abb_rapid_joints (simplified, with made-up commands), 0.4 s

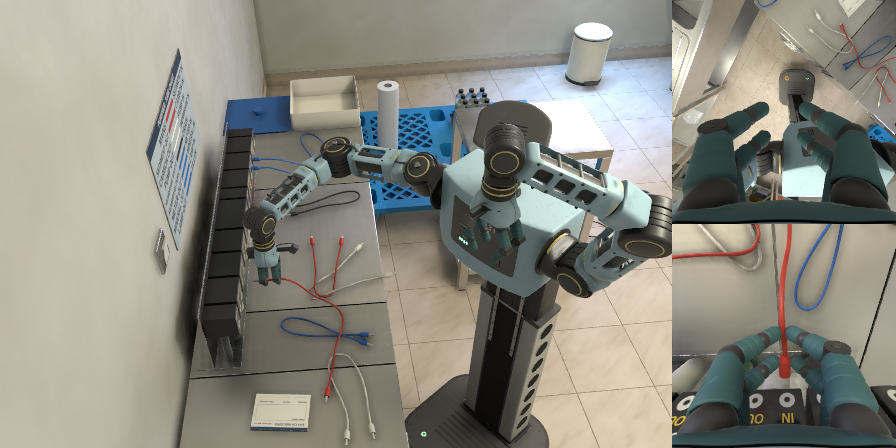R joints 56 77 -64 89 84 -84 -41, 449 -466 1025, -2 2 -100, 63 78 0, 2, tips 18 -9 131, 19 9 132, -19 14 130, -19 -12 130. L joints 169 30 -119 83 -27 115 -40, 315 155 1500, 0 0 -100, 0 -100 0, 30, tips 19 23 131, 19 -23 131, -19 -23 132, -19 23 131. Torso joints 838. Base. Camera 1041 645 2325, -45 -60 -67, -77 64 -6
T_ROB_R: MoveAbsJ [56.2,76.7,-64.0,88.6,83.9,-83.6,-40.7], v10, fine, tool0;
T_ROB_R: g_MoveTo 1.6;
T_ROB_R: Set_thumb [18.0,-9.1,131.3];
T_ROB_R: Set_index [18.6,8.7,131.8];
T_ROB_R: Set_middle [-18.6,13.6,130.1];
T_ROB_R: Set_ring [-18.6,-11.9,130.3];
T_ROB_L: MoveAbsJ [168.7,29.9,-119.3,83.4,-26.9,115.2,-39.8], v10, fine, tool0;
T_ROB_L: g_MoveTo 30.2;
T_ROB_L: Set_thumb [18.6,23.2,131.1];
T_ROB_L: Set_index [18.6,-23.2,131.0];
T_ROB_L: Set_middle [-18.6,-23.4,131.5];
T_ROB_L: Set_ring [-18.6,23.3,131.1];
Set_torso [838.5];
Set_base [0.0,0.0,0.0];

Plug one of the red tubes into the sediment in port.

T_ROB_R: MoveAbsJ [56.5,76.2,-64.0,87.7,83.5,-83.7,-41.1], v10, fine, tool0;
T_ROB_R: g_MoveTo 0.0;
T_ROB_R: Set_thumb [18.7,8.9,122.3];
T_ROB_R: Set_index [18.6,-17.6,116.7];
T_ROB_R: Set_middle [-18.6,-7.9,119.2];
T_ROB_R: Set_ring [-18.6,9.6,118.9];
T_ROB_L: g_MoveTo 29.8;
T_ROB_L: Set_middle [-18.6,-23.1,131.5];
T_ROB_L: Set_ring [-18.6,23.4,131.0];
